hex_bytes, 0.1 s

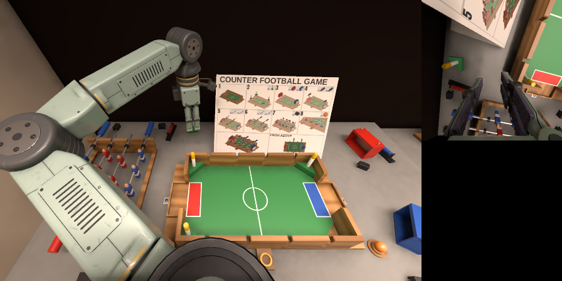R -66 394 471, 0 100 -1, 25 -1 -97, 36. Base. Head 0 46. Camera 548, 0 72 69, 100 0 0

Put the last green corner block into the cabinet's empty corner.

8057627FB8047FF97CB26800800800800800
